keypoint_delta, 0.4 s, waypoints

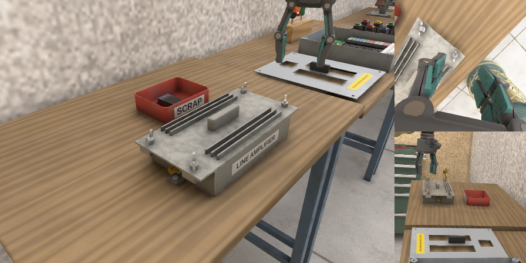R 192 178 565, 0 100 0, 94 0 -33, 60. Camera 352, -1 52 85, 100 1 0

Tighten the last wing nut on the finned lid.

R502478498502499501502499501
